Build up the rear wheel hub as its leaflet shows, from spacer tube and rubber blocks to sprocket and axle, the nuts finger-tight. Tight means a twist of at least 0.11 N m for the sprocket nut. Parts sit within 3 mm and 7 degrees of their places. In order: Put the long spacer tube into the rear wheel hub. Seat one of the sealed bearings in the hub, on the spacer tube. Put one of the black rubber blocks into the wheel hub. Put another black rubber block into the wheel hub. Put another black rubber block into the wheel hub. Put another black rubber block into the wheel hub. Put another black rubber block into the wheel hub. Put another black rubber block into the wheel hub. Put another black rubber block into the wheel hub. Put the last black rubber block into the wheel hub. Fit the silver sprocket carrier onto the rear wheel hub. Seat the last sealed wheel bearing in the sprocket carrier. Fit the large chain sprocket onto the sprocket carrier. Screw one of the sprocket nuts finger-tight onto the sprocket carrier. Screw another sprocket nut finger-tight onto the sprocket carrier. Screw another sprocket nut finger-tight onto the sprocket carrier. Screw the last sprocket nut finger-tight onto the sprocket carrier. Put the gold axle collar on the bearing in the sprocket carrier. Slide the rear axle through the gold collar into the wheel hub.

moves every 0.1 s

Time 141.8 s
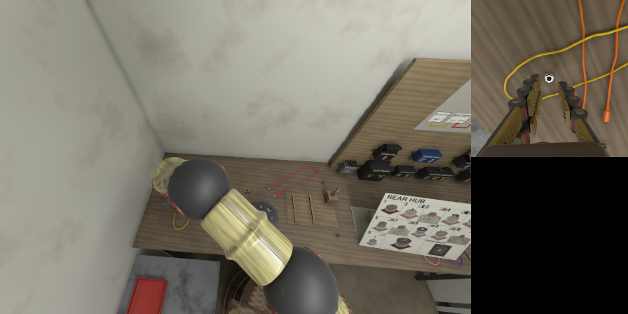C556 R436727334501600500553499584026e487577288

R499508500
R501501500500500501500
R501499499
hold
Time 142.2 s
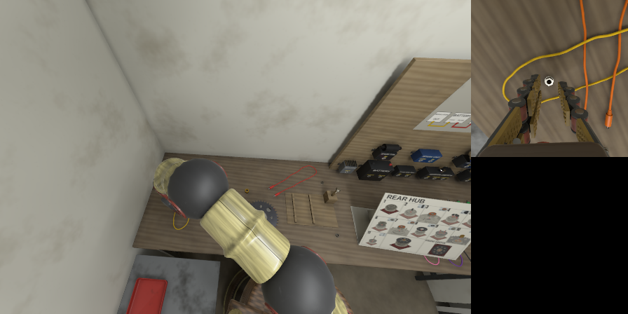C556 R436729334500600500553500585026e486579289

hold
hold
R501505499500507500500
R501512498500513500500
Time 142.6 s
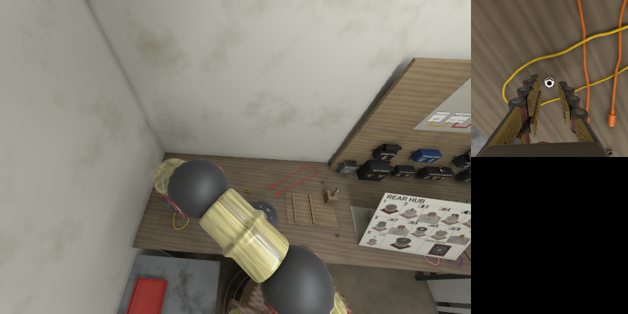C556 R436731334500600500559500581026e486580290

R500515498500511500500
R499512499501506500474
R500506499501503500500
R501501498
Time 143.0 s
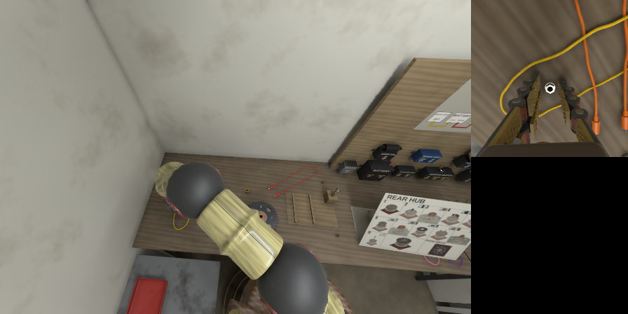C556 R435736334501600500566500575026e484584291

R501498499
hold
hold
hold
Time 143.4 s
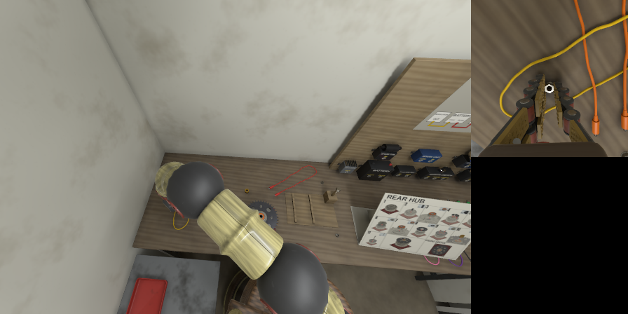C556 R435736334501600500566500575012e484584291

hold
hold
R502490498500496501500
R506481498500490501500
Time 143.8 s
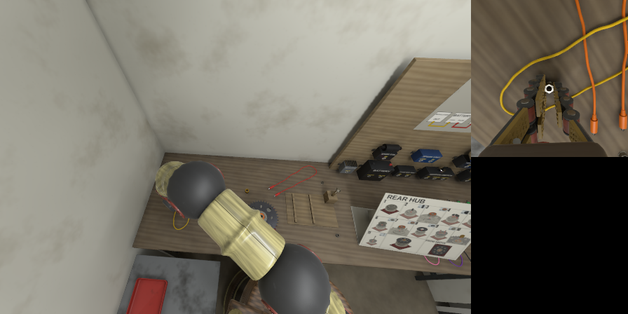C556 R436733334500600500562500578011e485583290

R518472496500479500500
R532468493500468499500
R544465492500460500500
R553465491499455500500
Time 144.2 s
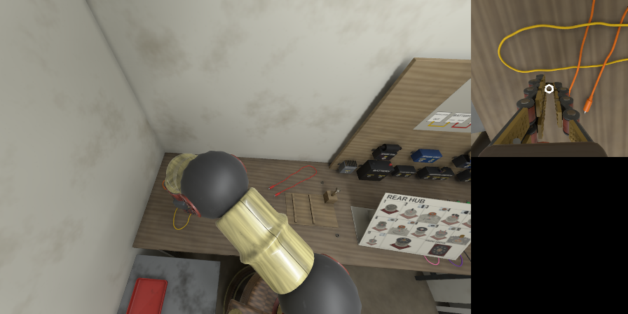C556 R451720332499600501517499599011e495570287

R557467490499452499500
R558470490500452499500
R558472490500452499500
R559473489500452498500
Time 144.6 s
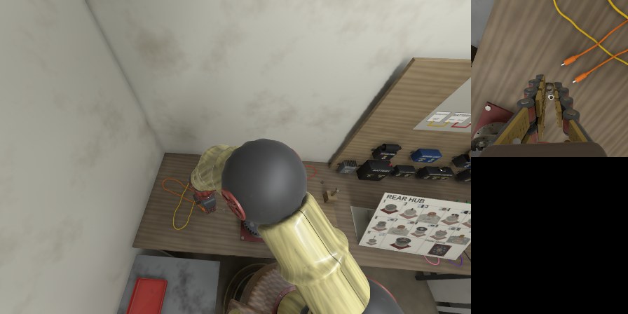C556 R475708328499600501448499585011e511555280

R560474489500452498500
R560474489500452499500
R560475489499452499500
R559478490500453499500
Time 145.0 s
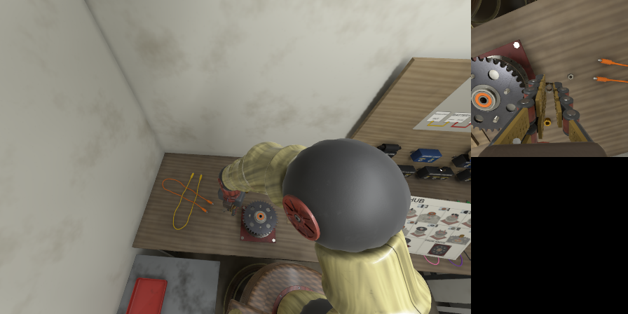C555 R500698323498600500405498530011e528544271

R552484491500459499500
R543491492500467498500
R529499494500480498500
R516504496500492499500
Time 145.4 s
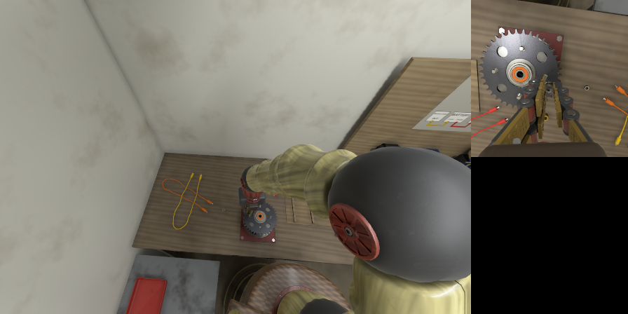C555 R516696321499600500400499491011e537540266

R507503499500498499500
R503500499
hold
hold
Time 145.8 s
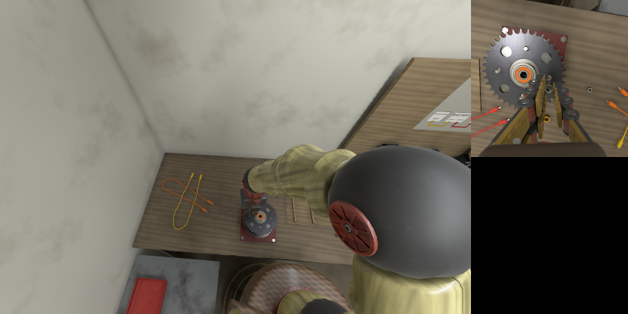C555 R517697320500600500401500490011e538541266

hold
R500499499e498500506
Re498500506
hold
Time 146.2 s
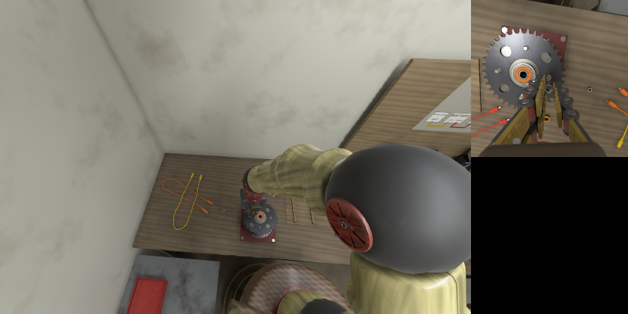C555 R517698321500600500401500490011e537541267

R501500498
R501506498
R501513499
R500518499
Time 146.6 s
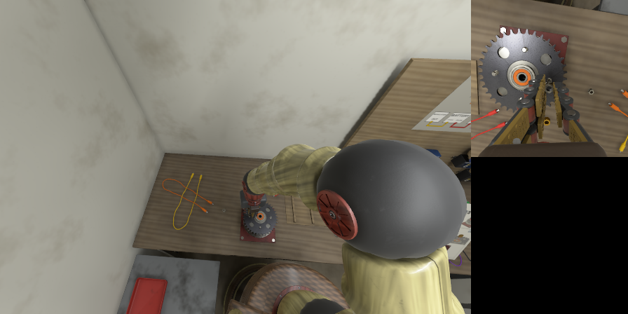C555 R517702321500600500401500490011e536543270

R500518499
R500514498
R501509498
R501503499
